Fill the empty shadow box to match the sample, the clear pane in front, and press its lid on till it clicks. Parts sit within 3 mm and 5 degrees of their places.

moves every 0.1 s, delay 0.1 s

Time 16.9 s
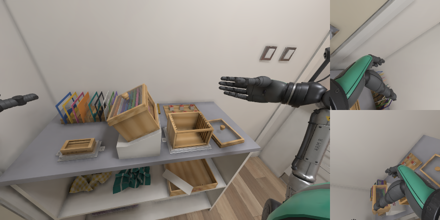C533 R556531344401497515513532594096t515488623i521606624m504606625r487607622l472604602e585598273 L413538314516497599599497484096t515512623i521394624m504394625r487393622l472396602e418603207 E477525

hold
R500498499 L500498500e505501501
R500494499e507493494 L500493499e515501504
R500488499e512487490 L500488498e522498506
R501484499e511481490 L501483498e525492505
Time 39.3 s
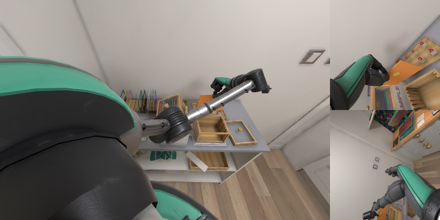C546 R644529236477497597592532523096t515488623i521606624m504606625r487607622l472604602e580587159 L567603372462592512502513401000t515459624i516447626m507456566r490459559l479460553e508579309 E545546

L508520490499499500500e501498501
L502514497
hold
hold
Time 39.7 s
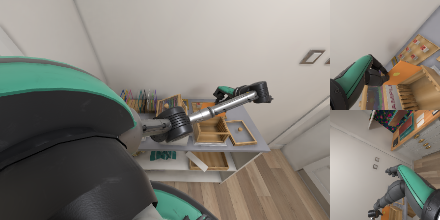C546 R644529236477497597592532523096t515488623i521606624m504606625r487607622l472604602e580587159 L570611368461592511503513401000t515459624i516447626m507456566r490459559l479460553e509578308 E545546

hold
L500500500
Lt501494498i501506498r499499500l501501500
hold
hold
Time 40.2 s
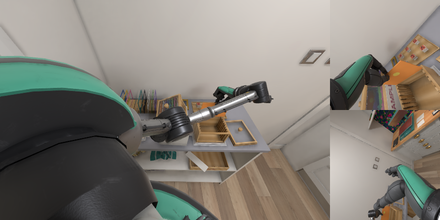C546 R644529236477497597592532523096t515488623i521606624m504606625r487607622l472604602e580587159 L570611368462592510503512401000t515459625i516446626m507456566r490459559l479460553e509578308 E545546

hold
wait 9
L496500500
L494502500500499501500
L495503500
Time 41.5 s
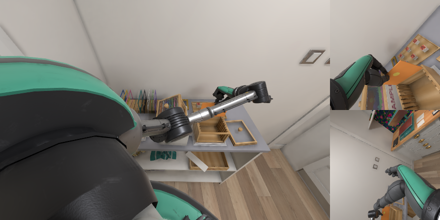C546 R644529236477497597592532523096t515488623i521606624m504606625r487607622l472604602e580587159 L569611368462592510503512401000t515459624i516446626m507456566r490459559l479461554e509578308 E545546

L497504500
L499505500
L500505500
L500505500
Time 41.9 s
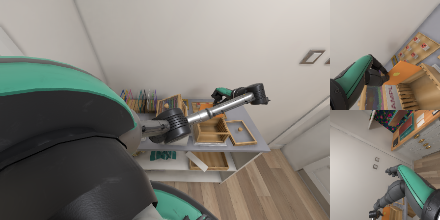C546 R644529236477497597592532523096t515488623i521606624m504606625r487607622l472604602e580587159 L568613368461591510504512401000t515459624i516446626m507456566r490459559l479461554e508579308 E545546

L500505500
L500503500
L499501500
hold
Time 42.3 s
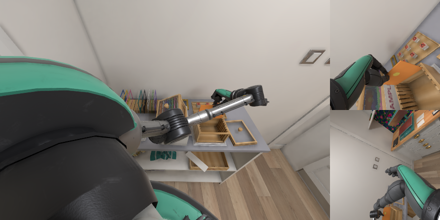C546 R644529236477497597592532523096t515488623i521606624m504606625r487607622l472604602e580587159 L568615368461591510504513401000t515459624i516446626m507456566r490459559l479461554e508579308 E545546

L500500500
L500500500
hold
hold
hold
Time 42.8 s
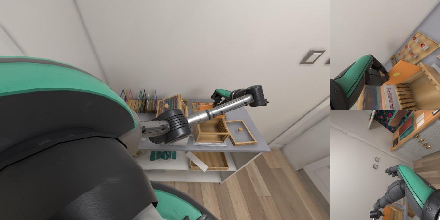C546 R644529236477497597592532523096t515488623i521606624m504606625r487607622l472604602e580587159 L568615368461591510504513401000t515459624i516446626m507456566r490459559l479461554e508580308 E545546

L500507500
L500515500
L500522500
L500527500
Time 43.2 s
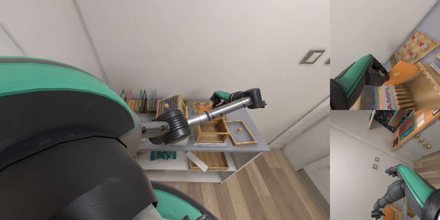C546 R644529236477497597592532523096t515488623i521606624m504606625r487607622l472604602e580587159 L568619368461591510504513401000t515459624i516446626m507456566r490459559l479461554e508580307 E545546

L500529499e500501499
L500527499e499499502
L499520500
L499514500
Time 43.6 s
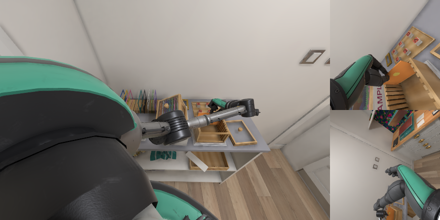C546 R644529236477497597592532523096t515488623i521606624m504606625r487607622l472604602e580587159 L568631368460591510504513401000t515459624i516446626m507456566r490459559l479461554e508580307 E545546

L500511500
L500509500
L500505500
hold
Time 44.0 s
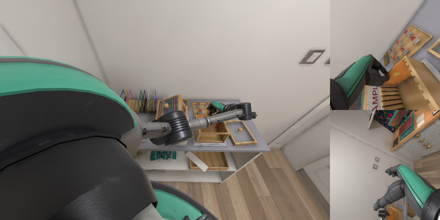C546 R644529236477497597592532523096t515488623i521606624m504606625r487607622l472604602e580587159 L568636368461591510504513401000t515459624i516446626m507456566r490459559l479461554e509580306 E545546

hold
hold
L500500499t500497499i500503499
L500500498t499500500i500501500
Lt500501500i500499500
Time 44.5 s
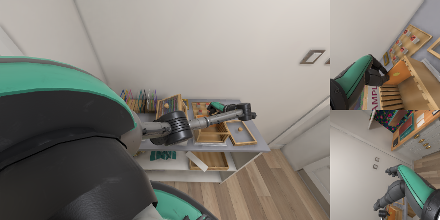C546 R644529236477497597592532523096t515488623i521606624m504606625r487607622l472604602e580587159 L568636368461591510504513401000t515459625i516446626m507456566r490459559l479461554e509580306 E545546

L500499498t500502500i500499500
Lt501503500i500499499
L500499497t501503500i500498499e498500503
L499495497t500506500i499495499m500500502r500500502l500500502e497500504
